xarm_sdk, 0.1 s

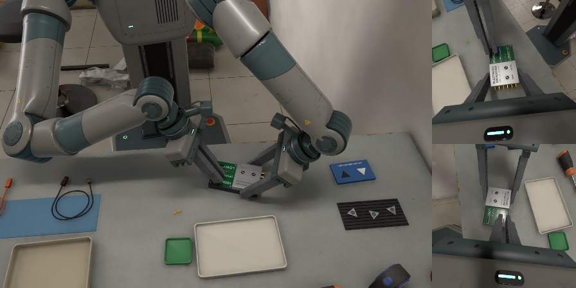R 602 72 46, 23 44 -87, 89 -46 0, 10. L 616 151 23, -27 -51 -82, -89 47 0, 75. Camera 1094 -46 781, -62 14 -77, 24 97 -1
right.set_servo_cartesian([602.0, 72.5, 45.7, -180.0, -29.9, 62.5])
right.set_gripper_position(64)
left.set_servo_cartesian([615.5, 150.9, 22.5, 179.8, -34.9, -117.7])
left.set_gripper_position(496)

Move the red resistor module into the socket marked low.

right.set_servo_cartesian([602.0, 72.5, 43.6, -180.0, -29.9, 62.5])
right.set_gripper_position(65)
left.set_servo_cartesian([615.1, 150.8, 17.8, 179.9, -34.8, -117.7])
left.set_gripper_position(430)
